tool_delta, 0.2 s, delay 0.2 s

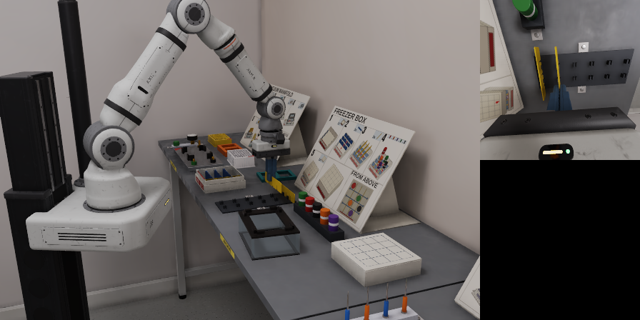R 85 487 1450, -1 100 0, -94 -1 -33, 1. Base. Camera 1410, -1 28 96, 100 3 0

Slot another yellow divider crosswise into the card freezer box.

R453529472500500459499
